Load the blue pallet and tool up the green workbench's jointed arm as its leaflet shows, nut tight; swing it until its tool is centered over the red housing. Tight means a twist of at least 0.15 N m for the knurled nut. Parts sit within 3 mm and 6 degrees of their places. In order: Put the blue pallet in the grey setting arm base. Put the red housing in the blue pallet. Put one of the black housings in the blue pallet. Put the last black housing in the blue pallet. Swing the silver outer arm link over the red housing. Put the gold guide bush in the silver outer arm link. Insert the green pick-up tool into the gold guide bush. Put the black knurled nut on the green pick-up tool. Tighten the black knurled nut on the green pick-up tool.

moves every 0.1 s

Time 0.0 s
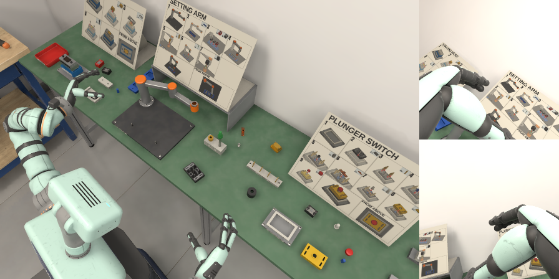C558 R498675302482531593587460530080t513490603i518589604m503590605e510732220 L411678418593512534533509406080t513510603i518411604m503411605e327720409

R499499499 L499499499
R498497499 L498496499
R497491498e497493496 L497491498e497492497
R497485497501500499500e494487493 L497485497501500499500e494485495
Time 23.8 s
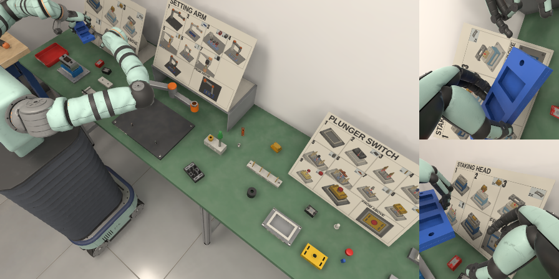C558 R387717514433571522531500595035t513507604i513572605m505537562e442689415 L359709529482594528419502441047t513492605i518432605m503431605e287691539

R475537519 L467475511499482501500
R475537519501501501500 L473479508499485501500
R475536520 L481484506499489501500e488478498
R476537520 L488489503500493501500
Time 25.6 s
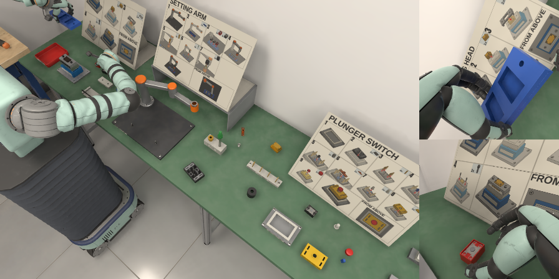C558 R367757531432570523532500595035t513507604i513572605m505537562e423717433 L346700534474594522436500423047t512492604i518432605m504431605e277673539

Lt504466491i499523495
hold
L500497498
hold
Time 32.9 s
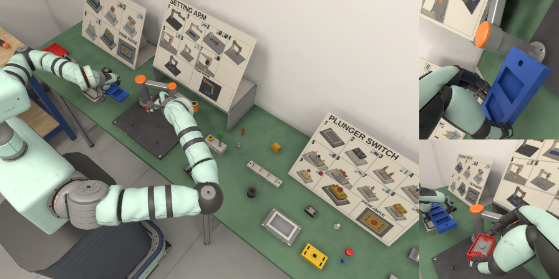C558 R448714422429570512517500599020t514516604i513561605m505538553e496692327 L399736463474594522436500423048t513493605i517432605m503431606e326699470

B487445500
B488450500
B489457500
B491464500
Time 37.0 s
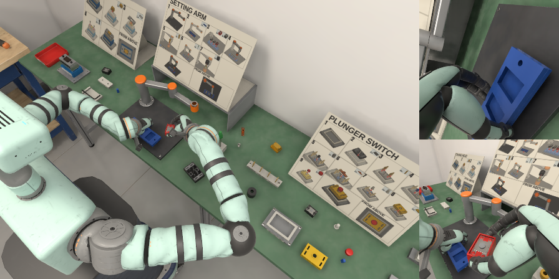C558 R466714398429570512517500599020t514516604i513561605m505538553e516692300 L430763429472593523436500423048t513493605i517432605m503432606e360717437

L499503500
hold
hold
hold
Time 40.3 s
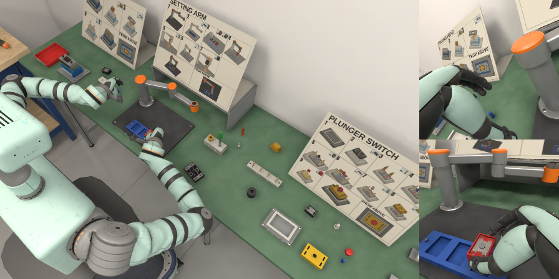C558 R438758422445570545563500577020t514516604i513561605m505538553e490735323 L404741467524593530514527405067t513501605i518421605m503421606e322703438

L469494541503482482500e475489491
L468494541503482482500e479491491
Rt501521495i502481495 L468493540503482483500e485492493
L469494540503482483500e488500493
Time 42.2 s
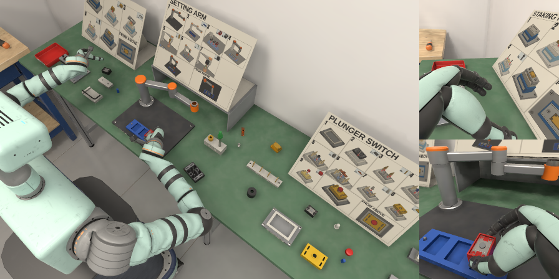C558 R438759422445570545563500577020t514517604i514561605m505538553e490735323 L370736515545563563581500441067t513501605i518421605m503421606e311716428

R501498498 L502497498
hold
hold
hold
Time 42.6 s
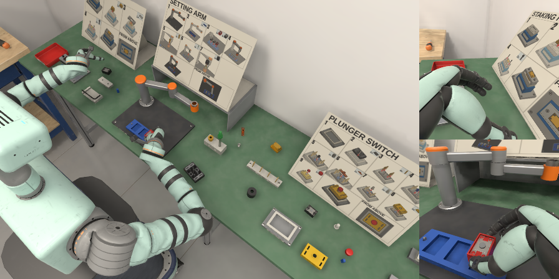C558 R438759422445570545563500577020t514517604i513561605m505538553e490735323 L371735515545563563581500441067t513501605i518421605m503421606e312716428

R500502499
R499505498500499500500
R499505498
R500504499
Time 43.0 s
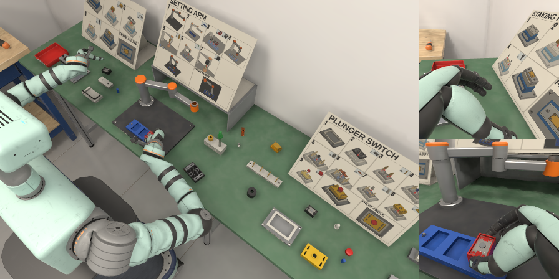C558 R438761422444570545563500578020t514517604i514561605m505538553e490736322 L371735515545563563581500441067t513501605i518421605m503421606e312716428

R500502499
R500501499
R500501499
R500502498
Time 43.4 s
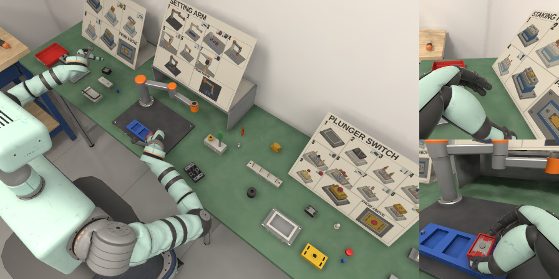C558 R438763422445570545563500578020t514517604i514561605m505538553e489736322 L371735515545563563581500441067t513501605i518421605m503421606e312716428

R500503498
R500503499
hold
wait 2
Li499498500m500505499
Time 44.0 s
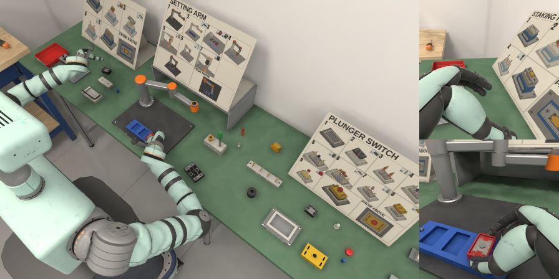C558 R438764422444570545563500578020t514517604i514561605m505538553e489737322 L371735515545563563581500441067t513501605i518421605m503421606e312716428

Lt500503500i498495500m500520493
Lt499507499i496492499m501538475
Lt500508499i496493499m502536462
Lt500506499i497495499m502522465
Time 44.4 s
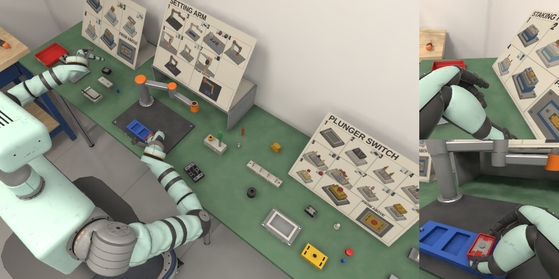C558 R438764422444570545563500578020t514517604i514561605m505538553e489737322 L371735515545563563581500441060t513506604i515414605m503450591e312716428

hold
Lm500501493
Lt500501500m500500498
Rt500516497i501485497 L500500499t500498501i500507502m500500499
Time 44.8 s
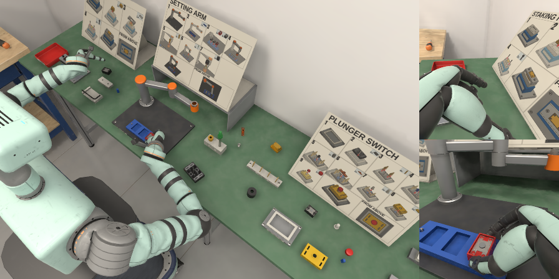C558 R438764422444570545563500578020t514517604i514561605m505538553e489737322 L371735515545563563581500441060t513510603i513411604m505463563e312716428

Rt500505499i500495499 L500507499499500500500t500492501i500513501e504509498
Rt500499500i500501500 L501516498498500501500t500488501i500516501e508519495
Rt500499500 L501525499498500502500t500488500e512526492
Rt500498500i500501500 L500531499497500503500t500490500e514528490
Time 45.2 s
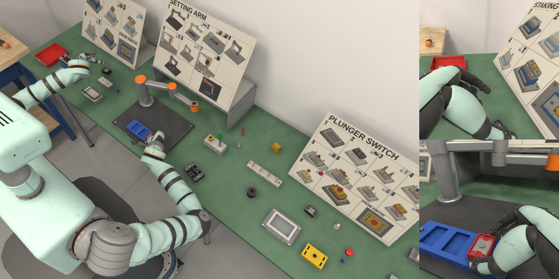C558 R438764422445570545563500578023t514515604i513563605m505538553e489737322 L371743515545565561581500441041t513499605i513427605m505463563e315723426

Rt500498500i500502500 L500529499497500503500t500497500i500505500e513524491
R501498498t500494500i500506500m500500502 L500524499498500502500t500491500i500510500m500500498
R505490495t499491500i500510500m500499505 L500518498498500502500t500498500i499500500m500500499
R508481492t499493500m500498506 L500511498i500497500m500500501
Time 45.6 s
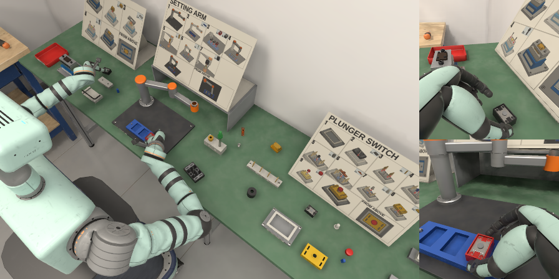C558 R439762421445570545563500578030t514510605i513569605m505537554e490736321 L371755515542570558581500441030t513492605i513434605m505463561e318730423

R509473491500503501500t499497500i499504500m500499506 L500504498m500500501
R509467491500507500500i499500500m500500505e507493499
R515463487500511500500e507493497 Li500499500
R524462483500514500500i500499500e508495492
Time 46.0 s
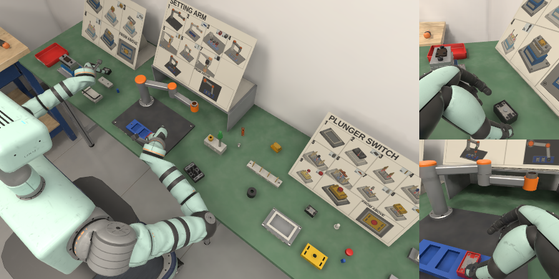C558 R444749417449570550570500571035t513507604i512572605m505536561e493733319 L371756515542570558581500441034t513493605i513429605m505463563e319730423

R534469479500515500500m500500501e511496485
R541476476500515500500e514495478
R544481474500515500500e514494475
R545483473500516500500e513493473
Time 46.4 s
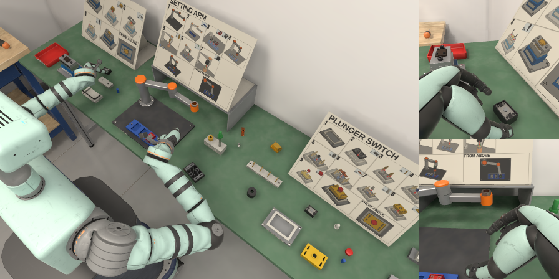C558 R461738408461570560584500554034t513507605i513572605m505536562e499731310 L371756515542570558581500441034t513493605i513428605m505463563e319730423

R546487473500516500500e512493472
R546490474500515499500e511493470
R547494473500515499500e509493469
R547496473500515500500e508492468
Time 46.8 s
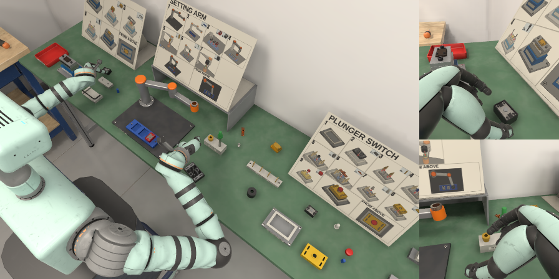C558 R482734397476570568594500534034t513507605i513572605m505536562e504728297 L371756515542570558581500441034t513493605i513428605m505463563e319730423

R547498473500516500500e506491469 L500498499
R548499473500516500500e505490470
R548499473500515500500e504489471
R547500473500515499500e502490473
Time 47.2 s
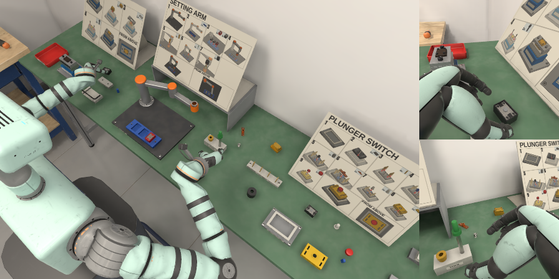C558 R503734385491570571599501512034t513507605i513572605m505536562e506723283 L371756515542570558581500441034t513493605i513428605m505463563e319731423

R547499473500516499500e501489476
R547499473500516500500
R547499473500515500500
R547500473499515500500
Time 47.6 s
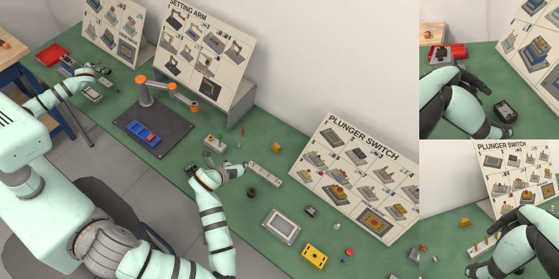C558 R524734374508569572599501489034t513507605i513572605m505536562e506718272 L371756515542570558581500441034t513493605i513428605m505463563e319730423

R546499474499515500500
R546499474500516499500e496504493
R546502474500516499500
R546505474500516500500
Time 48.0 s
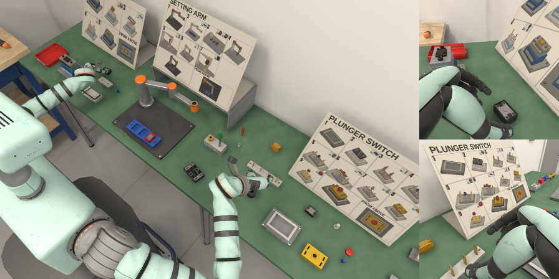C558 R545734362523570568594501467034t513507605i513572605m505536562e505718268 L371756515542570558581500441034t513493605i513428605m505463563e319731423

R546507475500516500500
R545511475500516499500e497508504
R544515476500515499500e495515508
R543518476500515500500e497513511
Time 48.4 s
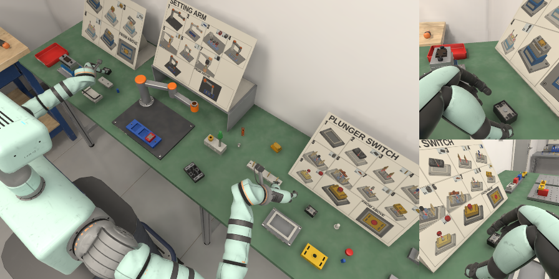C558 R566739351538570561584501446034t513507605i513572605m505536562e504720268 L371756515542570558581500441034t513493605i513428605m505463563e319730423

R542520476499515500500e500508513
R539521479499515499500e501507516
R527524485500514499500e496517520
R514527492500511499500e492522521
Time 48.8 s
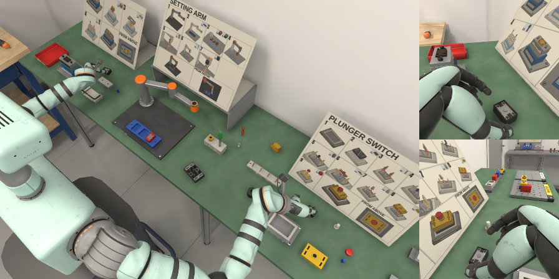C558 R581747343549570552573501431034t513507605i513572605m505536562e503725274 L371756515542570558581500441034t513493605i513428605m505463563e319730423

R505523497500507499500e492520517
R501517499e492516512
R499509499e494510507
Re498504504
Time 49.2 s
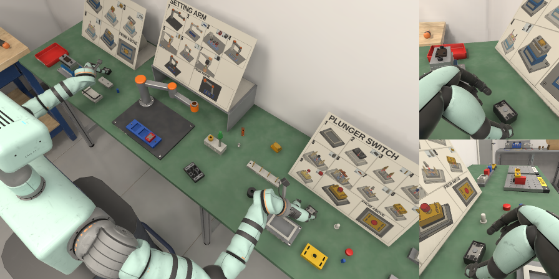C558 R584757341553570548567500425034t513507605i513572605m505536562e500731279 L371756515542570558581500441034t513493605i513428605m505463563e319730423

hold
R499499500
hold
hold
R499499500 L499499500
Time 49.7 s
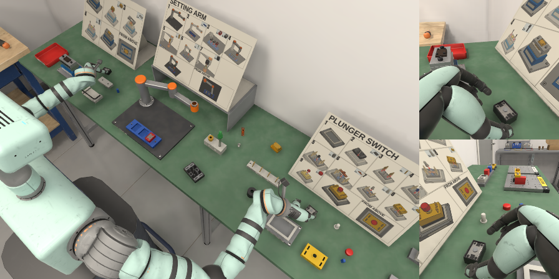C558 R584757342553570548567500425034t513507605i513572605m505536562e500732279 L371756515542570558581500441034t513493605i513428605m505463563e319730423

R498499500 L498499500
hold
hold
hold
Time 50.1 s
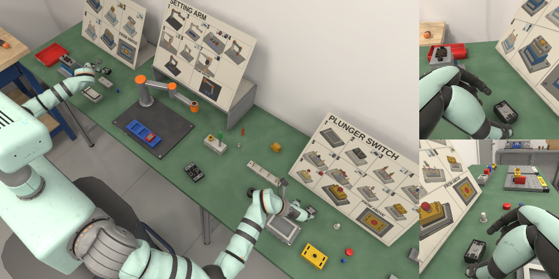C558 R584757342553570548567500425034t513507605i513572605m505536562e500732279 L371756515542570558581500441034t513493605i513428605m505463563e319730423

R505505497 L499505504500494500500
R511511495500499500500 L499511509500489500500e525512502
R513514495500498500500 L500513511500488500500e533515501
R513514496500497500500 L501514511499488500500e534513501
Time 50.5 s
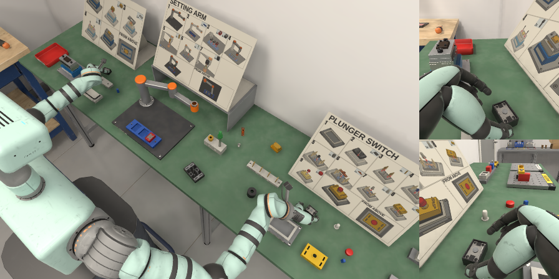C558 R589763340552570549568500427034t513507605i513572605m505536562e500731280 L370762519533570563589500454034t513493605i513428605m505463563e327735423

R510511498 L501513509500492500500e527508502
R506509501 L501510507501496500500e518504502
R504507503500500500500 L501508506e512500503
R503505503 L501507505500500500500e509499503
